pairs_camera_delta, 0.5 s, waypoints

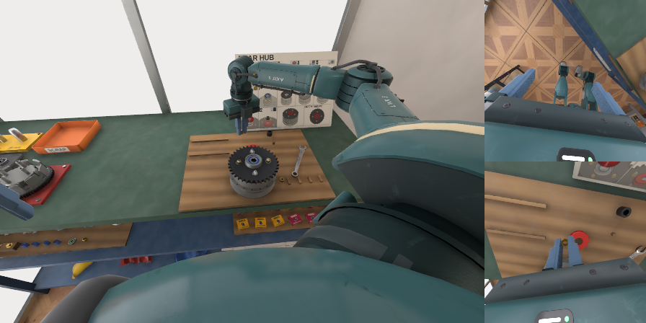R -2 -113 656, 0 68 73, 89 -34 31, 12. L -353 95 225, 0 69 73, 79 -45 42, 110. Base. Head -38 47. Camera 490, 0 -69 -73

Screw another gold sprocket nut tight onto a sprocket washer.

R: position x=+17 y=+20 z=-70 rotation rx=-0.5 ry=-14.7 rz=-16.0 grip=-12 | L: position x=+0 y=+0 z=+0 | base forward=+0 left=+0 turn_left=+0.0 | head pan=+0.2 tilt=+0.0
